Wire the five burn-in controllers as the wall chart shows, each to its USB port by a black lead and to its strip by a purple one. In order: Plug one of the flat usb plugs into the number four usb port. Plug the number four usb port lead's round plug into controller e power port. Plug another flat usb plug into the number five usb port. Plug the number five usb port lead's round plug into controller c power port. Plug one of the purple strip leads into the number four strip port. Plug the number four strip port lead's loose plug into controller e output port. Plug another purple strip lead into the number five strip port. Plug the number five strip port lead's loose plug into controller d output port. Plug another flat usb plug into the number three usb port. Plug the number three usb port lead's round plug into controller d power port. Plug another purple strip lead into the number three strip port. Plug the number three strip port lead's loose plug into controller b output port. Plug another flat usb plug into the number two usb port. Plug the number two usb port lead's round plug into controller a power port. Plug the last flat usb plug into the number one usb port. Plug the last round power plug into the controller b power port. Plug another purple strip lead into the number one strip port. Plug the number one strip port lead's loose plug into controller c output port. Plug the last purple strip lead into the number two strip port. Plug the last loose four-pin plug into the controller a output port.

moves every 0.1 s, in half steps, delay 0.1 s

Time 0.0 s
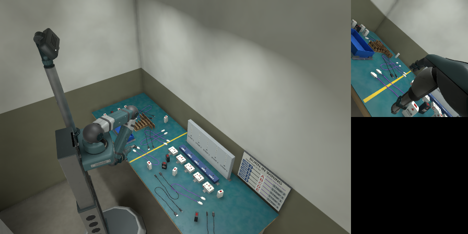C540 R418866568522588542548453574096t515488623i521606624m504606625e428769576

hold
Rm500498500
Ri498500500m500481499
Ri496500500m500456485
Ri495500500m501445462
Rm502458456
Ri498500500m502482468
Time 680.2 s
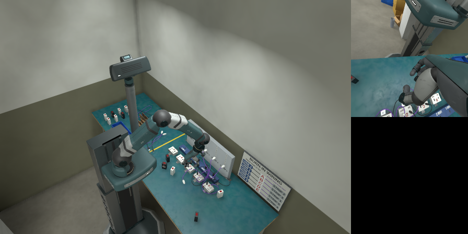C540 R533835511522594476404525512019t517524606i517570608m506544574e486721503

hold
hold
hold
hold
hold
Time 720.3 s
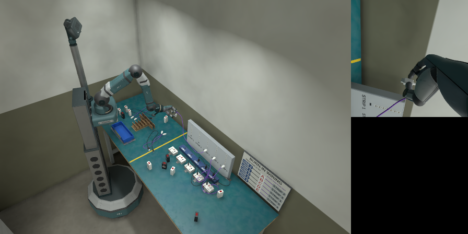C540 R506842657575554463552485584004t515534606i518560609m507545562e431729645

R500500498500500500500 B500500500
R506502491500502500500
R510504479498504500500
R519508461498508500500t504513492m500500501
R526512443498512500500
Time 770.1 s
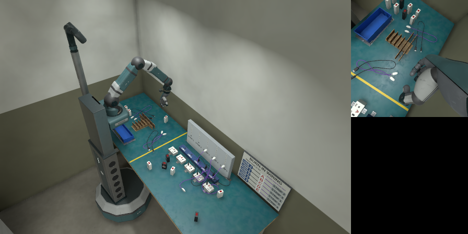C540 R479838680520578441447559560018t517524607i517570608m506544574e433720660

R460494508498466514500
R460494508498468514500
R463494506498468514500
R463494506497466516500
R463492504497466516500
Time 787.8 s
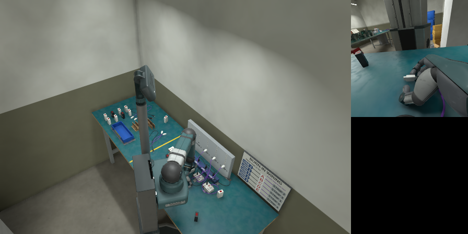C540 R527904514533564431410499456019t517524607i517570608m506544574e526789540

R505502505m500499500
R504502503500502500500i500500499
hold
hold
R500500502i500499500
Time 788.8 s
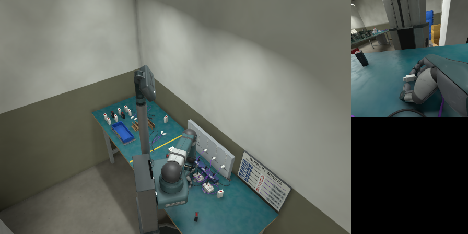C540 R528904515533564431410500457013t517528607i517570608m506543574e527789540

Rt500501500
Rt500502500
Rt500502500
Rt500502500
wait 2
Rt500499500
Rt500498499i500498499m500500499
Rt500501498i500495498m500500497
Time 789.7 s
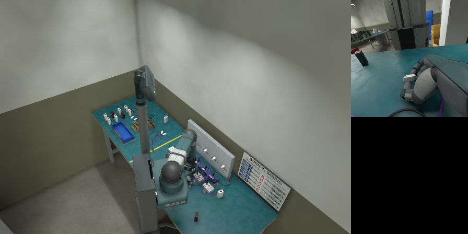C540 R528904515532564430409500457011t518531606i517570607m506544574e527789540

Rt500503498i501494498
Rm500500497
Rt500503500i500497500m500500497
Rt500503500m500500497
Rt500502500m500500497
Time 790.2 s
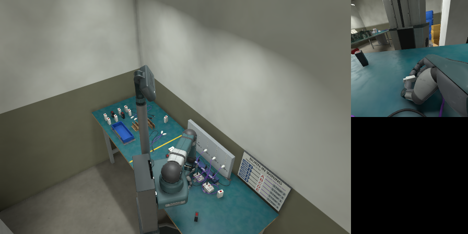C540 R528904515533564430410500457005t518534605i518564606m506544569e527789540

Rt501500500m500500497
Rt500499500m500500497
R500502500i500499500m500500499
R500506500
R500508500t500501500m500500501
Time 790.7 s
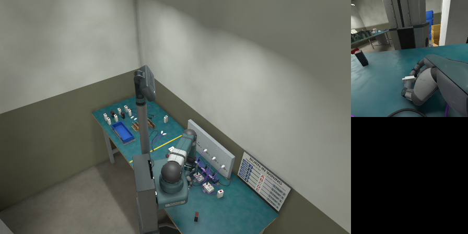C540 R528905515533564430409500457005t518534605i518563606m506544566e527790540

R500508498
Rt500502500i500499500
Ri500498500
R498500498t500502500m500501499
R498498498t500503499i500497499m500501498
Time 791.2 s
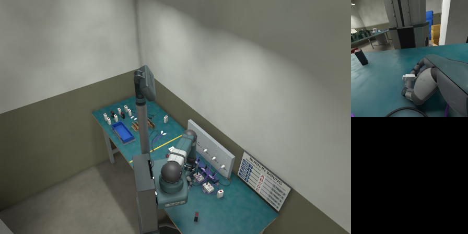C540 R528905515532565431409500458004t518535605i518563607m506544566e527790540

R498498500i501497499
R498498500t501503499i501496499m500500498
Rt501503499
hold
Rt500505498i500496498
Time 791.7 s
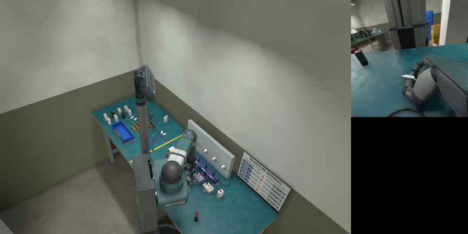C540 R528905515532564431409500457000t518538605i519560606m506545563e527790540

R500492500t501513493i502488494m500500502
R500484500t503521486i504481488
R500478500t504524483i505478485m500500501
R500476500500500500500t503524482i505478484m500500499
R500478500i505478485m500500498
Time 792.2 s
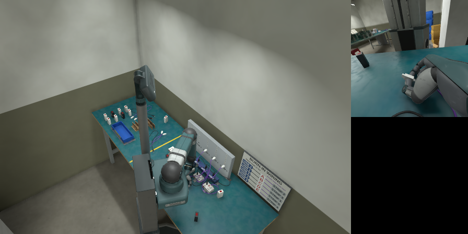C540 R528901515533564431410500457000t520539606i518559606m506545564e527785540

R500482500t501520485i504481488m500501497
R500490500t500517488i503484491
Rt500513491i502488493m500501498
R500498498t500512492i502490494
Rm500500501
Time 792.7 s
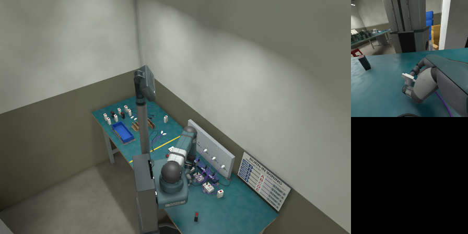C540 R528898515533564431410500457000t519539606i518559607m506546561e527783540

hold
hold
hold
hold
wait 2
R500506500t500510494i501491495
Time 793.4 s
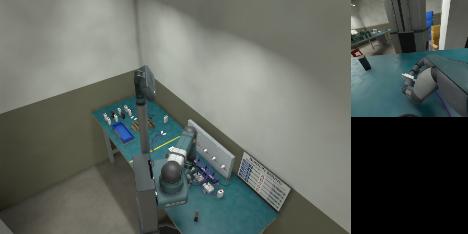C540 R528898515533564431409500457000t519539606i519559607m506546562e527783540

R500512500t499507495i500493496
R500520500t499506496i500495497
R500524500t499504497i500496498
R500524498t500504498i501497499m500499500
R500522500t500503498
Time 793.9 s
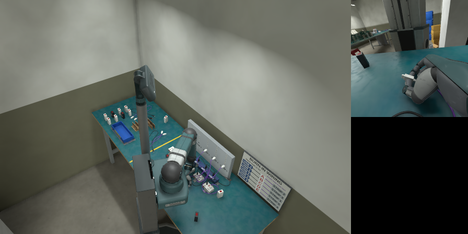C540 R528903515532564430409500458000t518539606i518559607m506546562e527788540

R500516500t500502499i500498499
R500510500m500500501
Rm500500502
hold
Rt500503499
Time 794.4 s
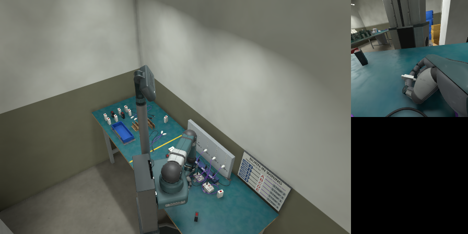C540 R528906515532564431409500458000t518539606i518559607m506545563e527790540

R498504500i501497499
Rt500504498i501496498m500500499
hold
hold
Rt500499500i500500499m500500502
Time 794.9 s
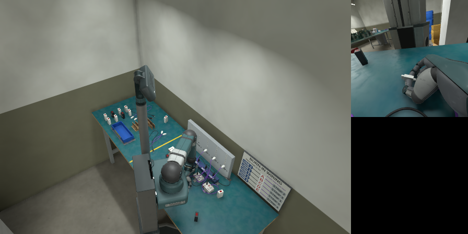C540 R528906515532564431410500457000t518539606i519559607m506545563e527790540

Rt499491501i499506500m500499504
Rt499487502i499509501m500499510
Rt499487502i499509501m500500510
Rt499489502i499505501m500501509
Rt498492500m500502507
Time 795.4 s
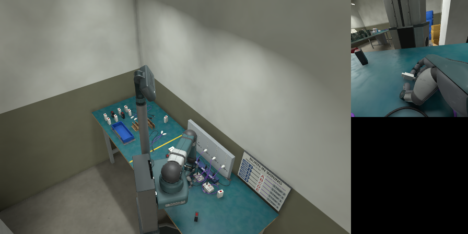C540 R528906515532565431409500458015t518526607i517569608m506543572e527790540

R496504497m500501506
Rt498497499m500502505
Rt499499499i500499499m500501502
R496502497t499504499i500497499m500501499
R496498497t500506499i501494498m500500497
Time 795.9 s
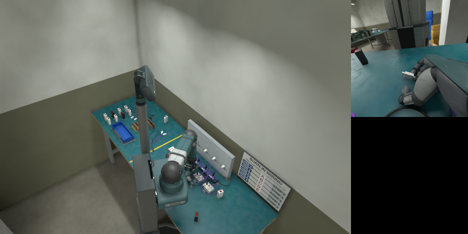C540 R528905515532565431409500458019t517522606i517569607m506543574e527790540

R494490497t500506499m500500497
R496478499t501500501i500502501m500500499
R497472504t500499501m500500503
R496478510500498500500t500498501
R495486519500496500500
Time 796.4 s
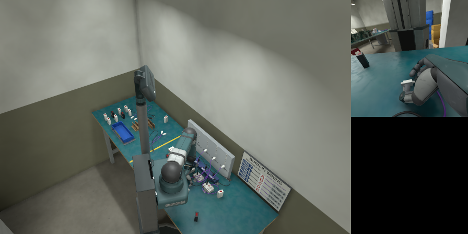C540 R528901516533564431410500457015t517526606i517568608m506543573e527786540

R493486531500492500500
R490484539500490500500
R491486533500492500500
R492492521
R496496510500498500500
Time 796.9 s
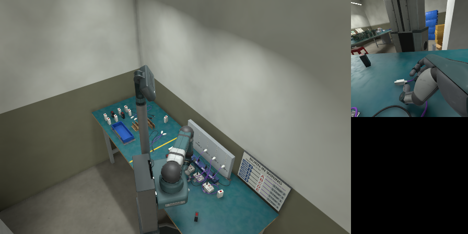C540 R525897524538564433413500451016t517525606i517569608m506543575e521784542

hold
hold
R500490500
R502476500
R500454500
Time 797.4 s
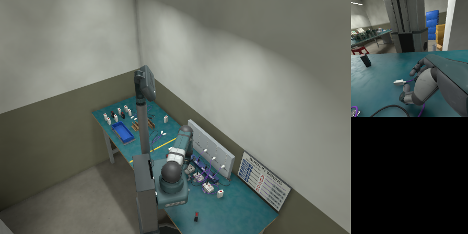C540 R525895524538564434413500451016t517525606i517569608m506543575e521782542

R500436498
R500418500
R500404500
R500398500
R500398500
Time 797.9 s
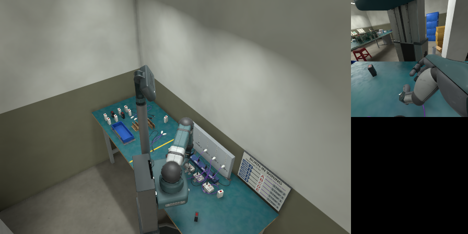C540 R525876524538565434413501451016t517525606i517569608m506543575e520765541

R502406500502500502500
R506414503506498503500
R509428508513496506500
R511442510519494507500
R512454512523492510500
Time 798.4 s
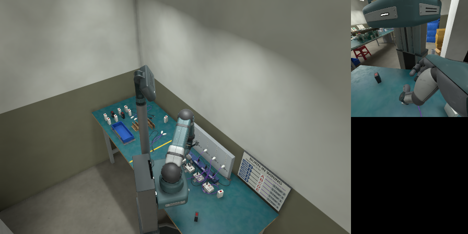C540 R527852526537573442414502448016t517525606i517569608m506543575e519739532

R516462515527490510500
R515464517531488509500
R516466515531488507500
R516466515531486507500
R516466515529486507500
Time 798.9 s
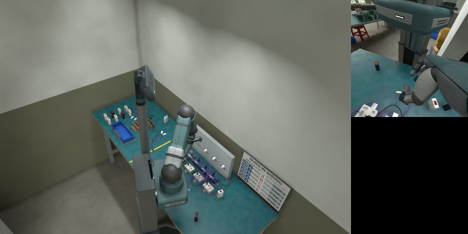C540 R531844531535588468420511441016t517525606i517569608m506543575e518723520

R516466515530486505500
R516466513530484505500
R514470511526486502500
R513476510520488501500
R509484510514490500500
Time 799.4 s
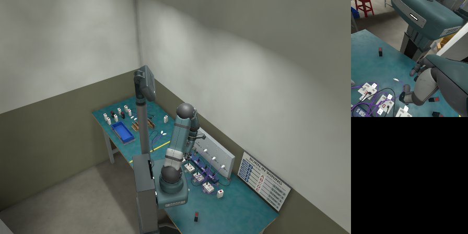C540 R535836535535594495427523435016t517525606i517569608m506543575e516712508

R505490505510494500500
hold
R500498500
hold
hold
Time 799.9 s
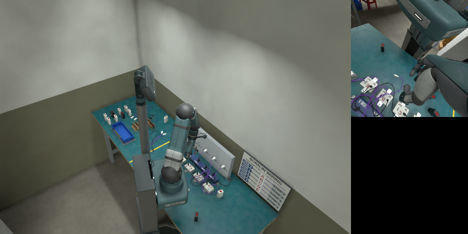C540 R536835536535594500429526435016t517525606i517569608m506543575e516710506

hold
B500500501
B499500509
B497500525
B496500544
R496498501 B494500558
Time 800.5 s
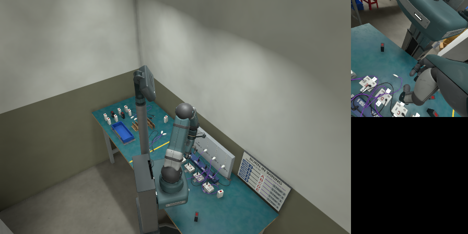C540 R532835538534594501432526431016t517525606i517569608m506543575e512710507

R496498501500498500500 B493500566
B493500567
B494500564
B494500555
B496500541
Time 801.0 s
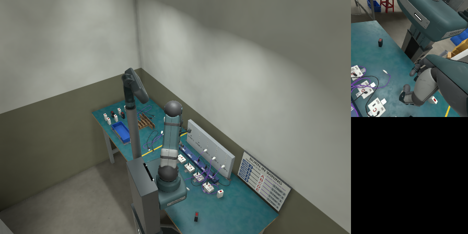C540 R508834546533594510450526417016t517525606i517569608m506543575e496710511

B498500523
R504500499 B502500502
B512500480
B523499462
R510502504500502500500 B529499452
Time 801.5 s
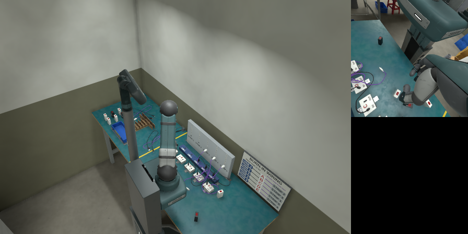C540 R507834547533594511453526416016t517525606i517569608m506543575e500710513

R510502502 B528499454
B520499468
hold
R492498499
hold
